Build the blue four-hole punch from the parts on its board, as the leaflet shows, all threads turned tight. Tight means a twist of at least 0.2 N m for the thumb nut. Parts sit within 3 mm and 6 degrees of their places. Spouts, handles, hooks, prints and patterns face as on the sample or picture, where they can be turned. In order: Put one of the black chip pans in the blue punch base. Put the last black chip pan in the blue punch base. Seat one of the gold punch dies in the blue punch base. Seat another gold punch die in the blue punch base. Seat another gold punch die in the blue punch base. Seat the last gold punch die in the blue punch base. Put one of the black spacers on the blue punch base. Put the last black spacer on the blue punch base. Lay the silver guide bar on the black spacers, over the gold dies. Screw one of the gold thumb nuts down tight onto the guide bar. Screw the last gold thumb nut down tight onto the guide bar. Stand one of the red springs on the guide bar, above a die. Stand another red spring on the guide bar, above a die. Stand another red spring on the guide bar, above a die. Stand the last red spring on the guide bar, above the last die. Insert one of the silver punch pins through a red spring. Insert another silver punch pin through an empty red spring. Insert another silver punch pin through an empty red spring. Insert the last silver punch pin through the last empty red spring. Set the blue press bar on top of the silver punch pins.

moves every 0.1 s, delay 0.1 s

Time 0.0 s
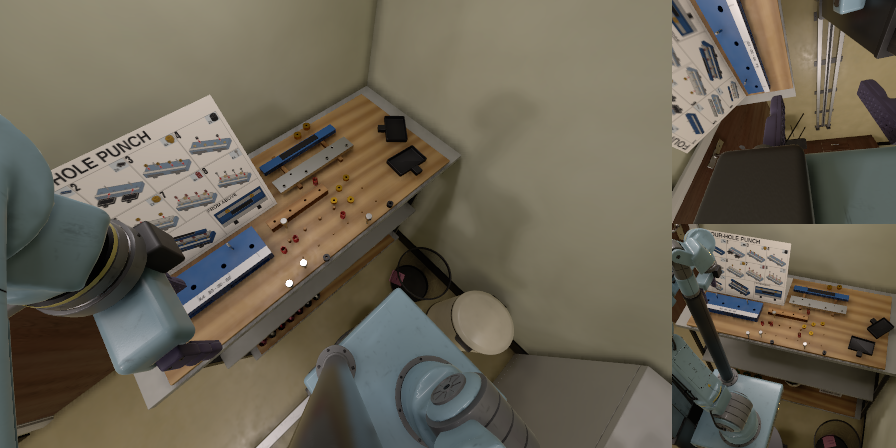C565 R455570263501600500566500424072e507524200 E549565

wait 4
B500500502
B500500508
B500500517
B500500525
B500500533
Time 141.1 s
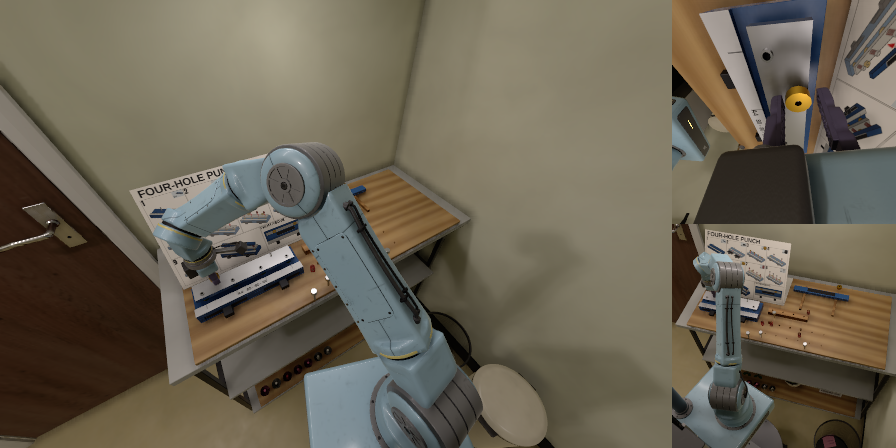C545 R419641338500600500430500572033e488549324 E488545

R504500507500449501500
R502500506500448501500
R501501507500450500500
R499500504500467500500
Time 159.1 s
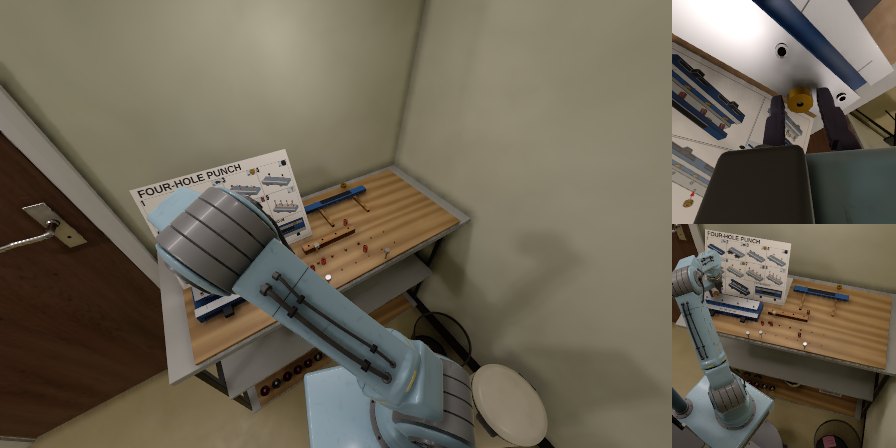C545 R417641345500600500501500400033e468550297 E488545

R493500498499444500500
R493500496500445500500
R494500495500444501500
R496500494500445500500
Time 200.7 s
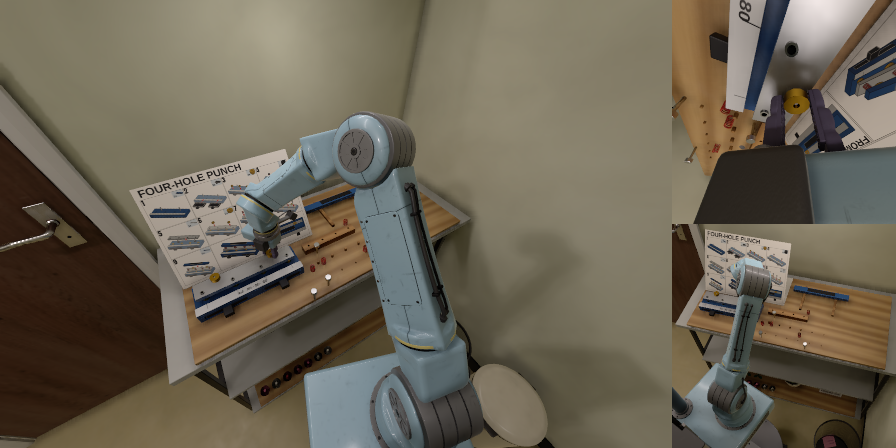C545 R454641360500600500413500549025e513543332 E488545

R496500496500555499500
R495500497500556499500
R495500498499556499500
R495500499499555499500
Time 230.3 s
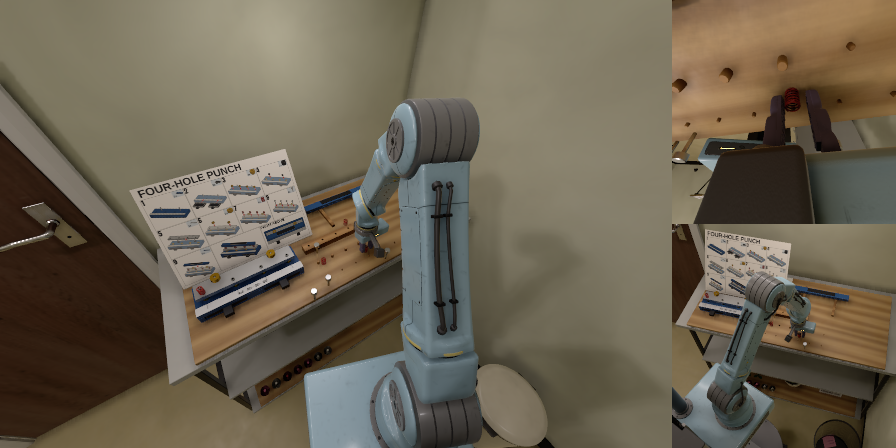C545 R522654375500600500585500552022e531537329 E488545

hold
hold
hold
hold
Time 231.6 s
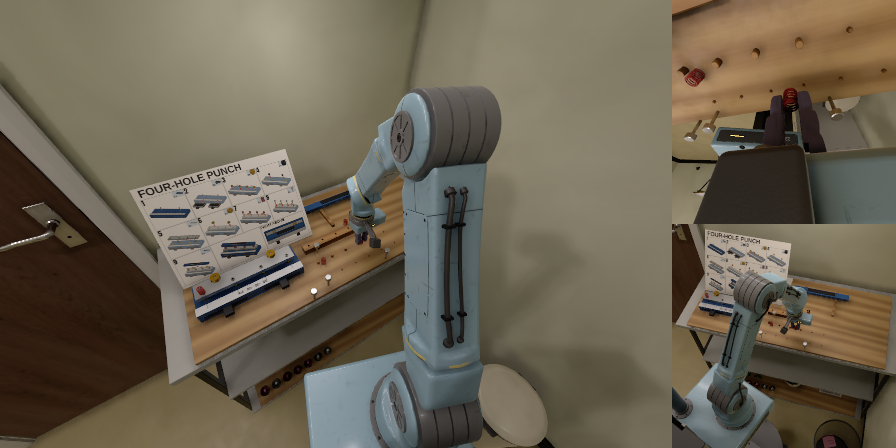C545 R516641372500600500586500552014e529530319 E488545

R451497482
R451497482
R451497482
R451497482
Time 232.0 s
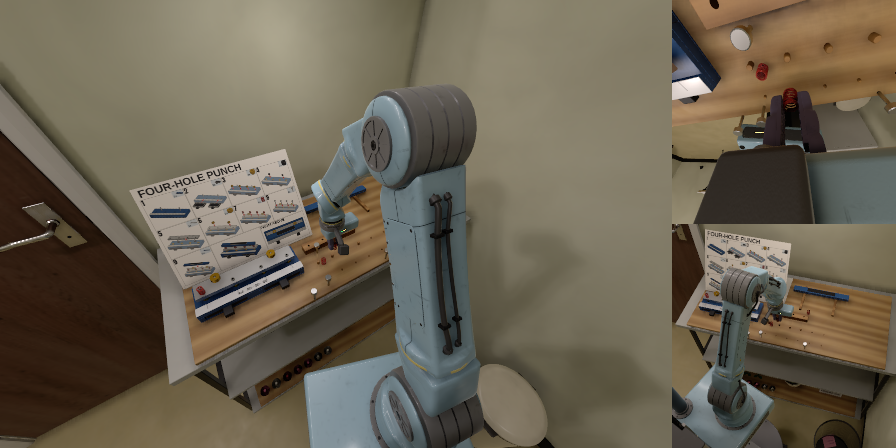C545 R492638364500600500586500552014e517530314 E488545

R452497482
R452497482
R452498482
R451498482
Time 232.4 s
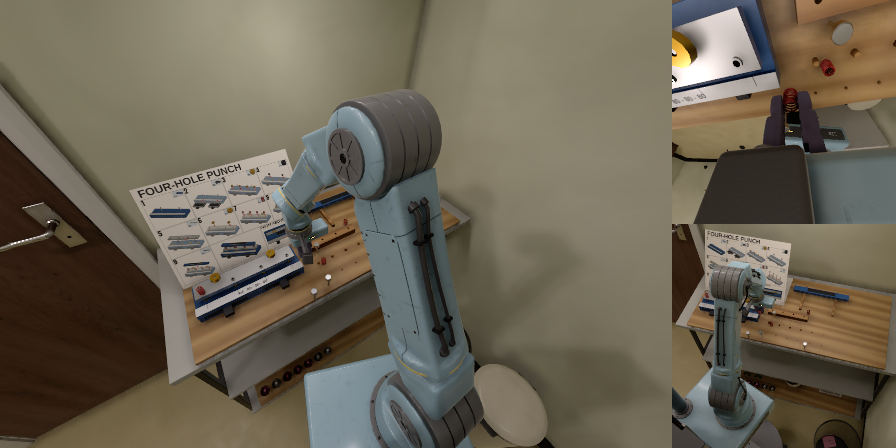C545 R473637357500600500585500552014e510531312 E488545

R451497482
R452497481
R452497482
R453497483
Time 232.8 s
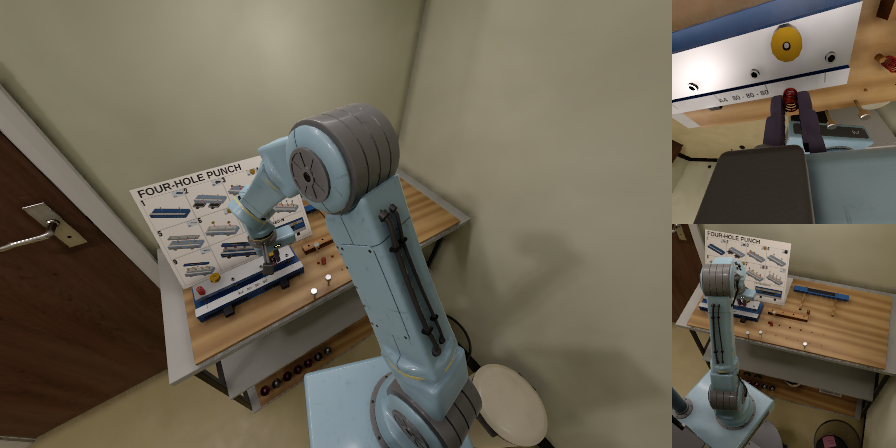C545 R452636349500600500586500552014e500534309 E488545

R455498484
R462498486
R470499489
R481501493
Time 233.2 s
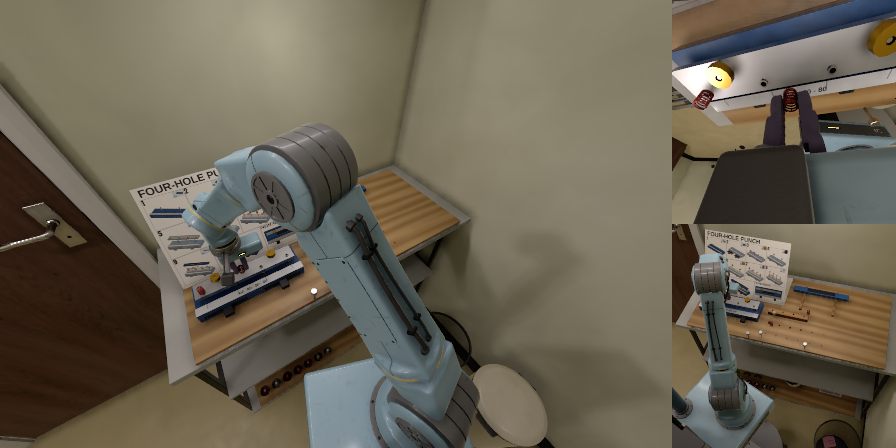C545 R431635341500600500585500552014e488539307 E488545

R490503496
R496502498
hold
hold
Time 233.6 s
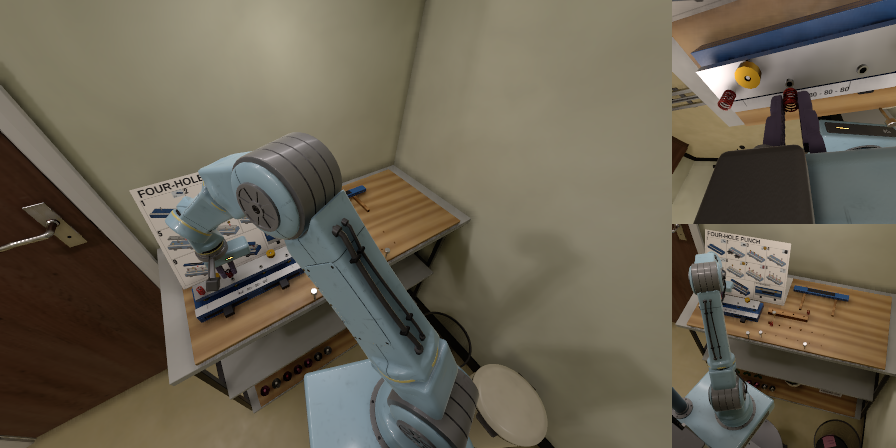C545 R427635340500600500585500552014e486540307 E488545

hold
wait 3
R501504499504500502500
R502507498508500505500
R502508497509500506500
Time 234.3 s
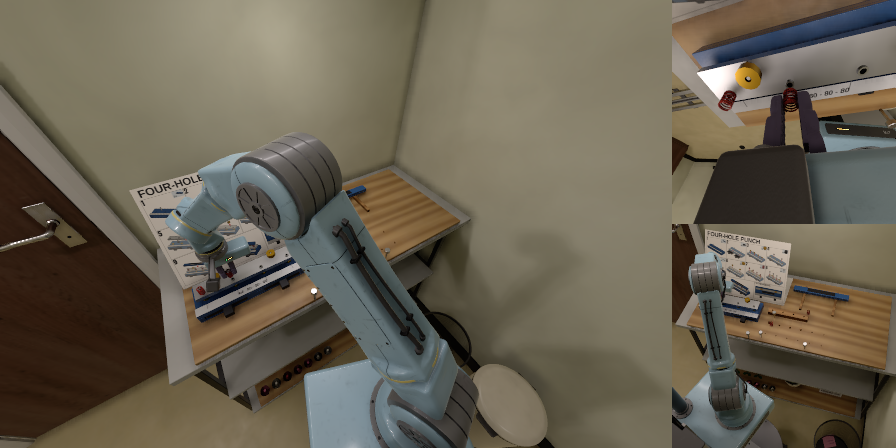C545 R427637340498600504585500552014e486539305 E488545

R501507498508500505500
R500505500
R499503501
R499503503
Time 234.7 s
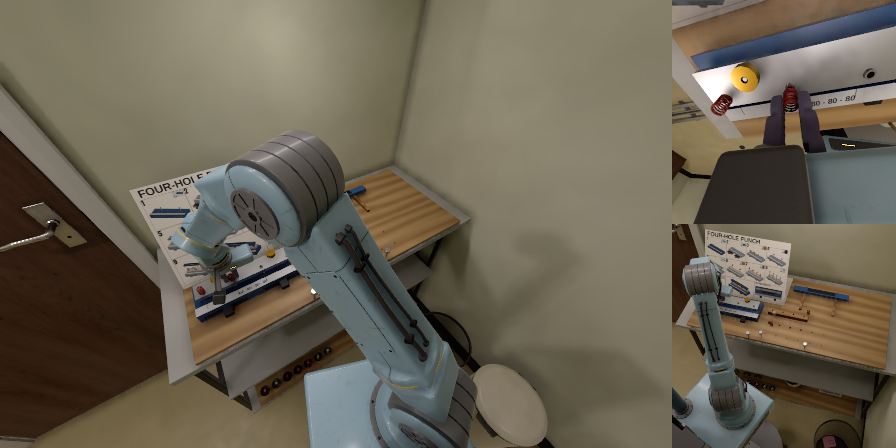C545 R428639339492599513585500552014e486538302 E488545

R499502503
R499501502496500498500
R499501501493500496500
R500502501492500495500
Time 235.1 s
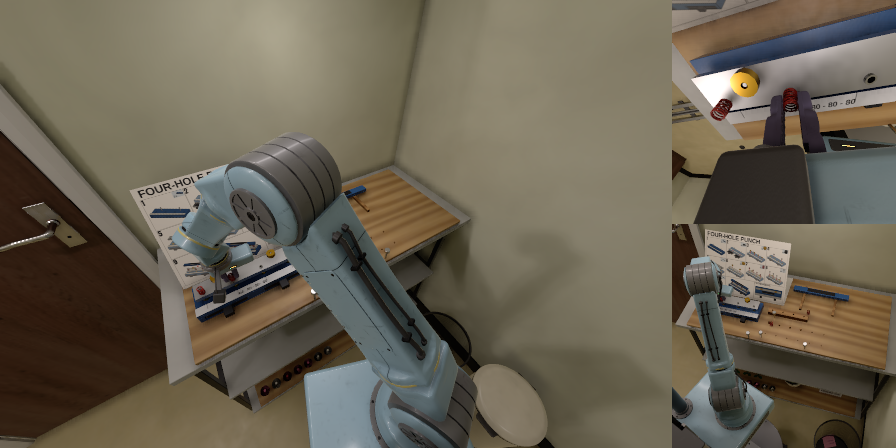C545 R427640340494599510585500552014e485539304 E488545

R500502500492500495500
R500501499495500497500
hold
hold
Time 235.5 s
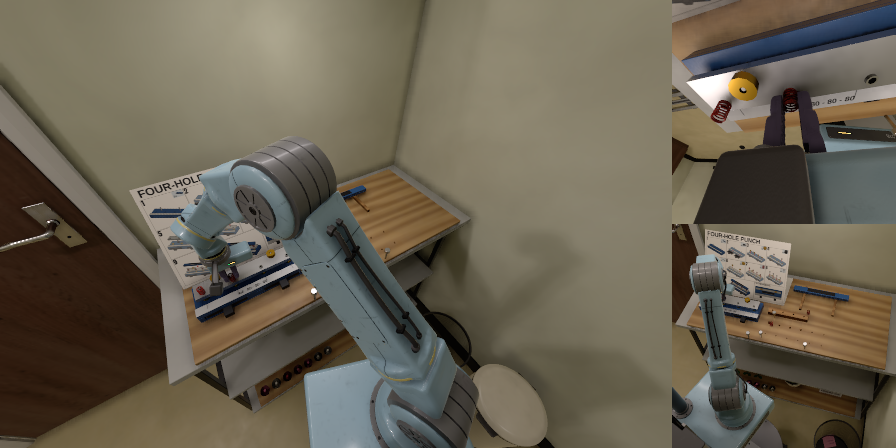C545 R427640340500600500585500552014e484542308 E488545

hold
R500501500500500500510
R500501500500500500508
hold
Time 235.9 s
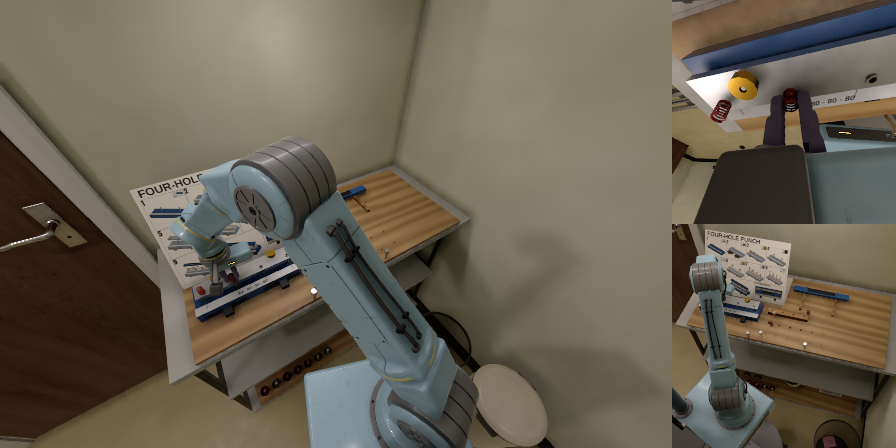C545 R427640340500600500585500552016e484542308 E488545

hold
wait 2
R499499500
R498497499
R499492499
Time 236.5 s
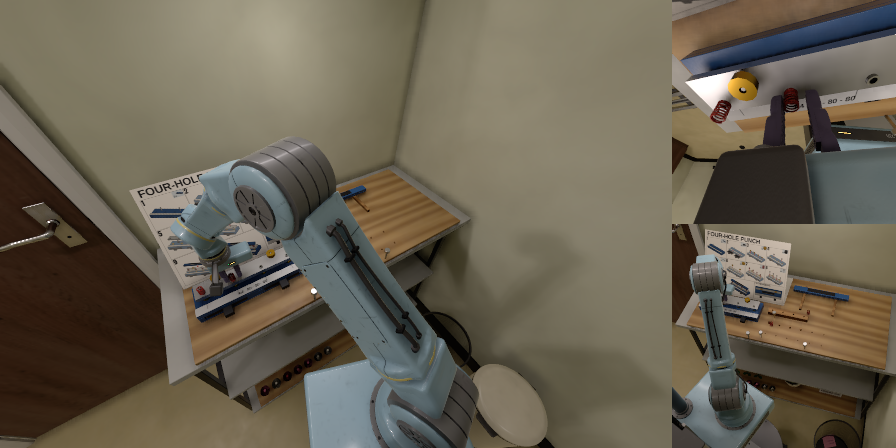C545 R427640340500600500585500552022e484542308 E488545

R500485500
R501472501
R503462503
R515464512
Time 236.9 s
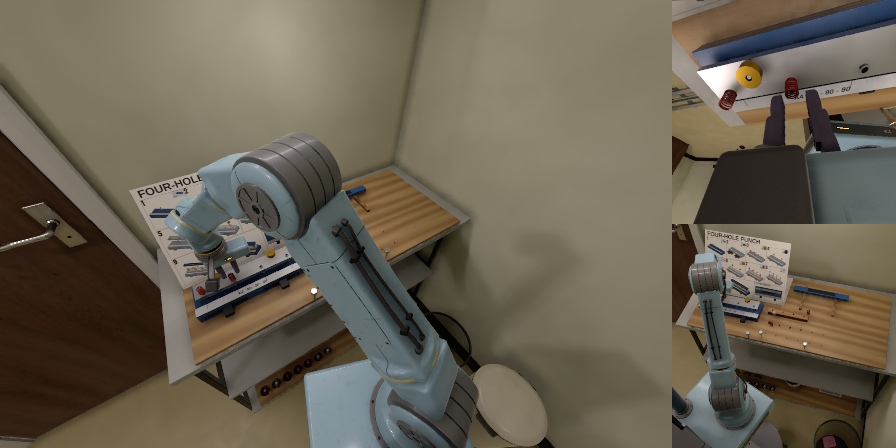C545 R427633340500600500585500552022e487539306 E488545

R526476523
R534493530
R537505531
R539511532
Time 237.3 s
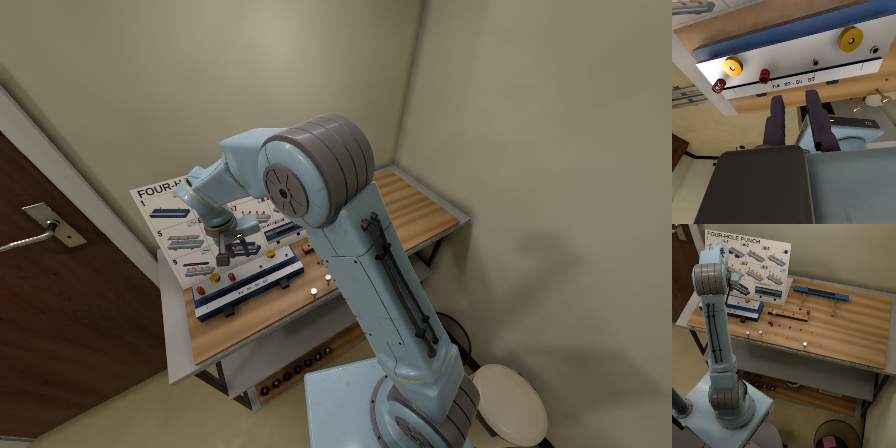C545 R439623350500600500585500552022e497534309 E488545

R538511532
R537511532
R538511532
R539511532
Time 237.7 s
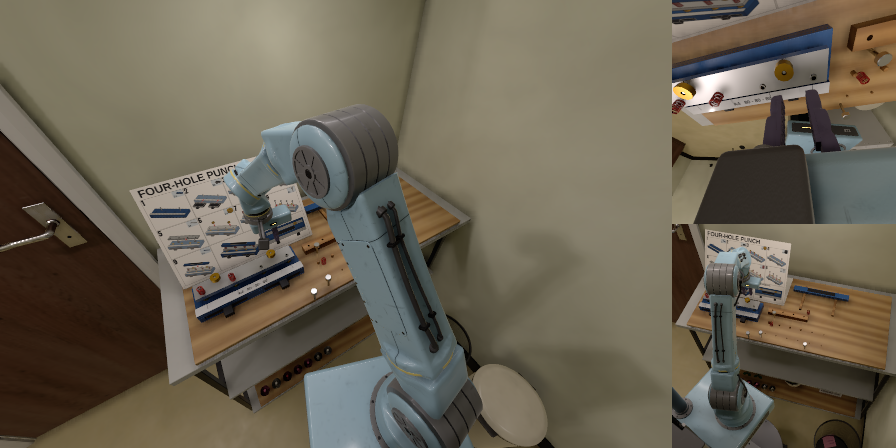C545 R456628364500600499585500552022e504535315 E488545

R538511532
R538511532
R538511532
R538511532
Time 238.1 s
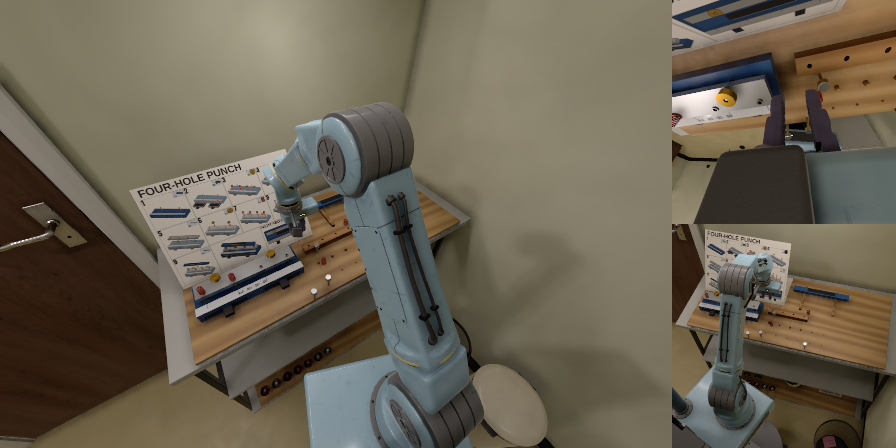C545 R471632376500600499585500552022e508536321 E488545

R539511532
R539511532
R538511531
R537511531
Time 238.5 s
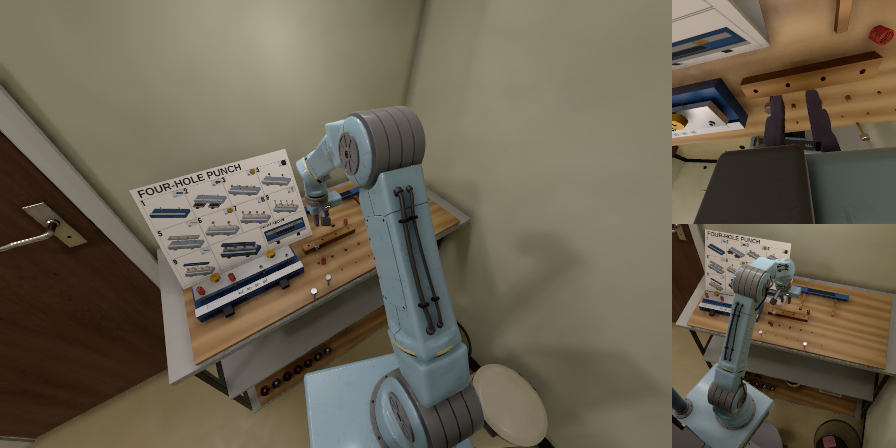C545 R488637390500600500585500552022e515540330 E488545

R535510529
R530509525
R523508519
R513508511
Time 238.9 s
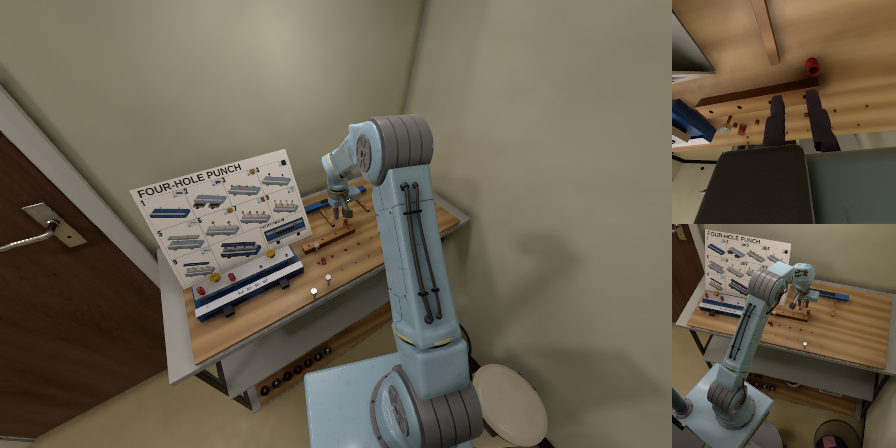C545 R503642403500600499585500552022e522546339 E488545

R506508505
hold
R500502500
R500500500
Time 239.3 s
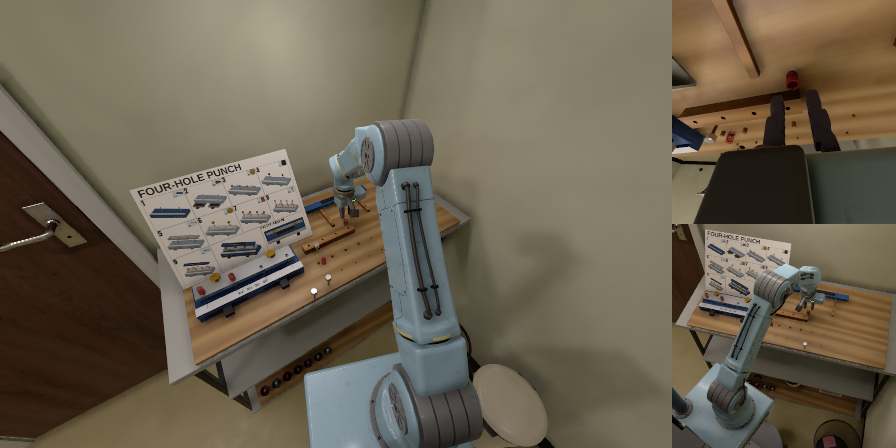C545 R506645406500600500585500552022e524548342 E488545

hold
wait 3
R500507500
R501514500
R501519501
